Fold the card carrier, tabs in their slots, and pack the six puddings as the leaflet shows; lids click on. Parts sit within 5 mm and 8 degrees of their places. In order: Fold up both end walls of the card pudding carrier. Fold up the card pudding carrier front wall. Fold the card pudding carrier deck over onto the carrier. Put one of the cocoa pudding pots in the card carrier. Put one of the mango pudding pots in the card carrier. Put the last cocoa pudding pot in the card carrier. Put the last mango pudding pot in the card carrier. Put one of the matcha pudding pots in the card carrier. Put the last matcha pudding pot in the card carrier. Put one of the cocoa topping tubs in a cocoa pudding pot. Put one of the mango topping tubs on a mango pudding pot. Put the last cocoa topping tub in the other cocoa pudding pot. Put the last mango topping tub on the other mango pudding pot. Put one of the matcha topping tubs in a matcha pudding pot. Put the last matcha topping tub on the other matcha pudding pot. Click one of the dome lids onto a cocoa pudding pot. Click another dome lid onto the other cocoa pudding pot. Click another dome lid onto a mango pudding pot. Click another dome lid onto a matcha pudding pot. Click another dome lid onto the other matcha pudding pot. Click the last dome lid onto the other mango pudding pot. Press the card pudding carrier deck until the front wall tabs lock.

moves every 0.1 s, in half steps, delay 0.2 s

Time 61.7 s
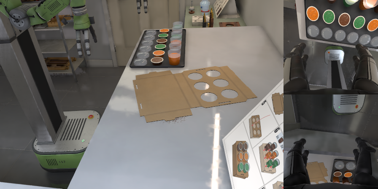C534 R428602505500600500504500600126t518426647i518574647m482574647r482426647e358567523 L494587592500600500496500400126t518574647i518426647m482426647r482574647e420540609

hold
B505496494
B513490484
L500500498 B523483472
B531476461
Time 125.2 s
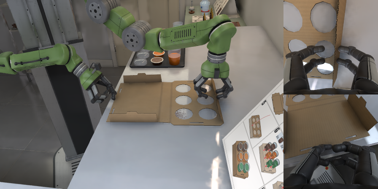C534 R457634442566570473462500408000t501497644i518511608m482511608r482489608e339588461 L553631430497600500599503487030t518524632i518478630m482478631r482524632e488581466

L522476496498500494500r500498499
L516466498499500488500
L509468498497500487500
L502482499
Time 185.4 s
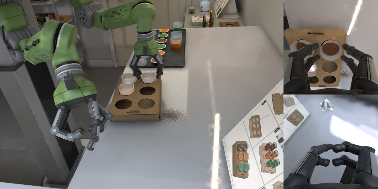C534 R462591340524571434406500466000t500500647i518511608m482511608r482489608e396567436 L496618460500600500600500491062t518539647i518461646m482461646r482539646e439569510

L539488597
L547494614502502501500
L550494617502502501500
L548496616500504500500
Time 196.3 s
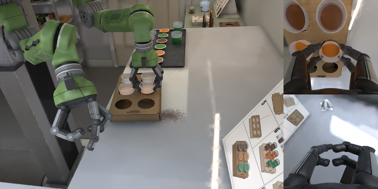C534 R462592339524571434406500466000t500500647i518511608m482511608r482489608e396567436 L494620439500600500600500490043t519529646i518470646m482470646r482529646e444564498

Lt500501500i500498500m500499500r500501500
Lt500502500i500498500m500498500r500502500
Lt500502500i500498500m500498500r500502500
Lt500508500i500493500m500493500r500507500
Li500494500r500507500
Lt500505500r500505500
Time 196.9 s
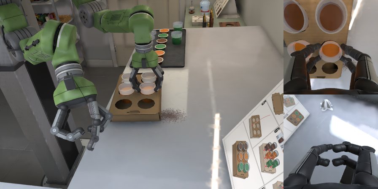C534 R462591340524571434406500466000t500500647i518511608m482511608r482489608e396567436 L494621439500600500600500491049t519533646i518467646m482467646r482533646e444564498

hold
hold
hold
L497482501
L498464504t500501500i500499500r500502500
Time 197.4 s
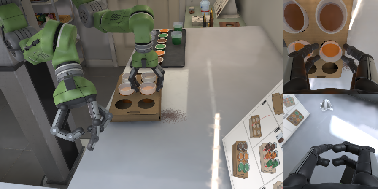C534 R462591340524571434406500466000t500500647i518511608m482511608r482489608e396567436 L494621439500600500600500490062t519539646i518461646m482461646r482538646e444564498

L502456519
L511462538
L523474570
L533488601502502501500
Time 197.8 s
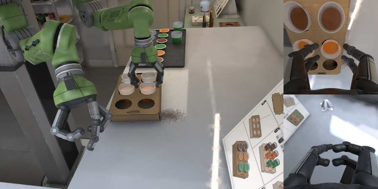C534 R462592339524571434406500466000t500500647i518511608m482511608r482489608e396567436 L494615440500600499600500490063t519540646i518461646m482461646r482540646e444564498

L538496619
L539498621
L540498624500502500500
L540496624
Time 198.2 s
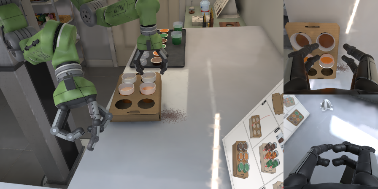C534 R462591340524571434406500466000t500500647i518511608m482511608r482489608e396567436 L500612458500600499599500490063t519540646i518461646m482461646r482540646e443566508

L541496622503502499500
L539496621503502499500
L538498623
L541498622502502501500
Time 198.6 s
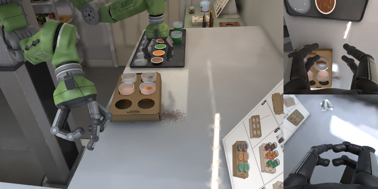C534 R462591340524571434406500466000t500500647i518511608m482511608r482489608e396567436 L509611483500600499599500488063t519540646i518461646m482461646r482540646e442568518

L541498622
L541496622503502499500
L539496621
L539496621501502498500
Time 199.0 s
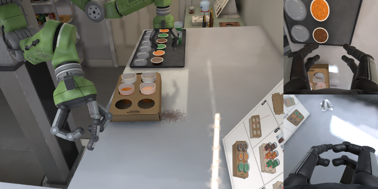C534 R462591340524571434406500466000t500500647i518511608m482511608r482489608e396567436 L517611508499600499599500487063t519540646i518461646m482461646r482540646e445567526

L539496621
L539496621503502499500
L539494621503502499500
L538494619
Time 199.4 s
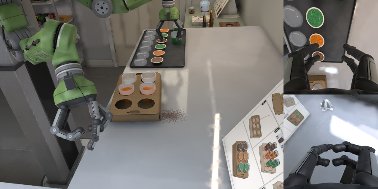C534 R462591340524571434406500466000t500500647i518511608m482511608r482489608e396567436 L525610533500600499599500486063t519540646i518460646m482461646r482540646e450564533

L537496616501502498500
L537496607
L526496582503502499500
L516496551
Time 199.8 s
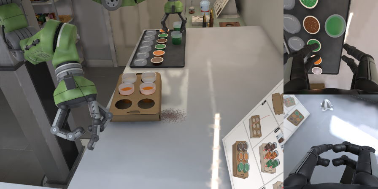C534 R462591340524571434406500466000t500500647i518511608m482511608r482489608e396567436 L534610558500600499599500484063t519540646i518460646m482461646r482540646e459559543

L507496523
L501496507501500498500
hold
hold
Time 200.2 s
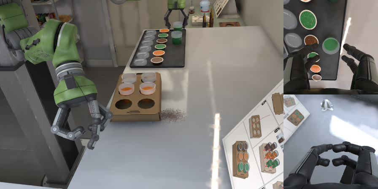C534 R462591340524571433406500466000t500500647i518511608m482511608r482489608e396567436 L538609571499600500599500483063t519540646i518460646m482461646r482540646e465555549

hold
hold
hold
L497498497
L497498497
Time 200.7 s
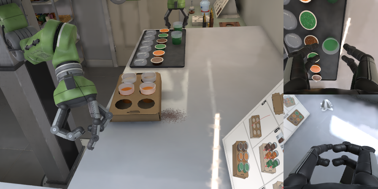C534 R462591340524571433406500466000t500500647i518511608m482511608r482489608e396567436 L538609571500600500599500483063t519540646i518460646m482461646r482540646e465555549

hold
hold
L498512499
L498528499
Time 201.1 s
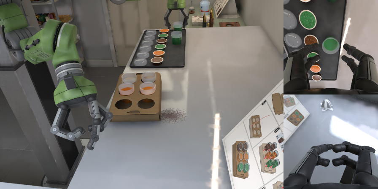C534 R462591340524571433406500466000t500500647i518511608m482511608r482489608e396567436 L538609570500600500599500483063t519540646i518460646m482461646r482540646e465555548

L498538499
L497538501
L498534499
L498528499
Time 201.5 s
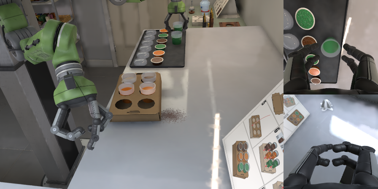C534 R462591340524571433406500466000t500500647i518511608m482511608r482489608e396567436 L538615570500600500599500483063t519540646i518460646m482461646r482540646e464557548

L496516498
hold
hold
Lt500497500i500503500m500503500r500497500
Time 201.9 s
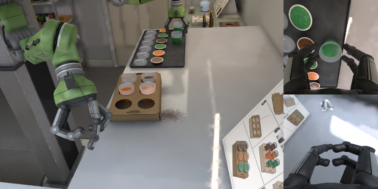C534 R462591340524571433406500466000t500500647i518511608m482511608r482489608e396567436 L538620570500600500599500483063t519540646i518460646m482461646r482540646e464558548

Lt500492500i500508500m500508500r500491500
L497500501t500488500i500512500m500512500r500488500
Lt500489500i500511500m500511500r500488500
Lt500496499i500507499m500506499r500494499
L498498499t500491498i500514497m500514497r500486497
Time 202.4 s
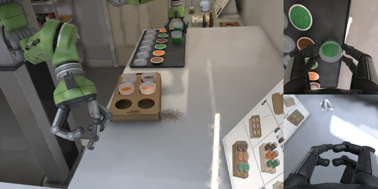C534 R462591340524571433406500466000t500500647i518511608m482511608r482489608e396567436 L538621570500600500599500483050t519533646i518467646m482467646r482534646e464558548

Lt500484495i500524493m500524493r500478493
Li500524493m500524493r500477493
Lr500477493
Lm500522493
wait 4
L497496501
hold
hold
hold
L498478499
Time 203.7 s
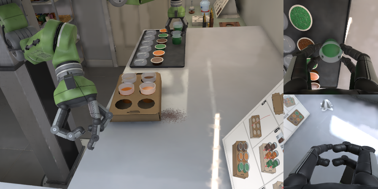C534 R462591340524571433406500466000t500500647i518511608m482511608r482489608e396567436 L538621571500600500599500483043t519530646i518471646m482471646r482530646e464558548

L498456499
L498430499
L495414496
L487418474
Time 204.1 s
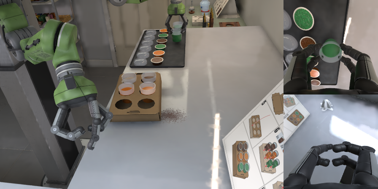C534 R462591340524571433406500466000t500500647i518511608m482511608r482489608e396567436 L538615571500600500599500483043t519530646i518471646m482471646r482530646e464557548

L475438449
L460466415499498502500
L450488389
L445500376
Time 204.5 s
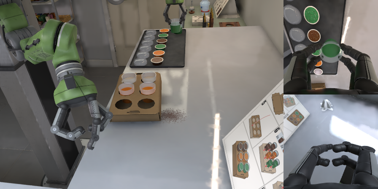C534 R462591340524571433406500466000t500500647i518511608m482511608r482489608e396567436 L535600564501600500599499484043t519530646i518471646m482471646r482530646e462555546

L443502375499498502500
L443502375
L442504377499498502500
L442502377e455504464
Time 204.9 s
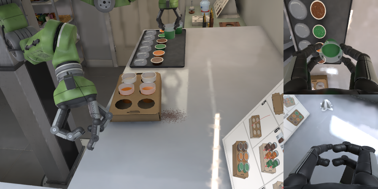C534 R462591340524571433406500466000t500500647i518511608m482511608r482489608e396567436 L524600539501600500599499485043t519530646i518471646m482471646r482530646e451560536

Re501502498 L442504377499498502500e456496467
L443502375e465496471
L440504376497498501500e473504472
Re501502498 L442500377497498501500e476498471
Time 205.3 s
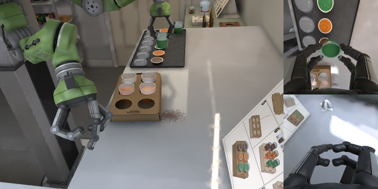C534 R462591340524571433406500466000t500500647i518511608m482511608r482489608e396566436 L513601513501600501599499486043t519530646i518471646m482471646r482530646e441561528

L442502377e484498468
L442502377499498502500e491500467
L442502377e494500464
L444502378497498501500e499500460
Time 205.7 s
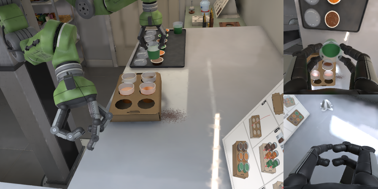C534 R462591340524571433406500466000t500500647i518511608m482511608r482489608e396567436 L501602488500600501599500487043t519530646i518471646m482471646r482530646e436562522

Re499492502 L443502379e504502453
L442500377497498501500
L442498377
L442502377
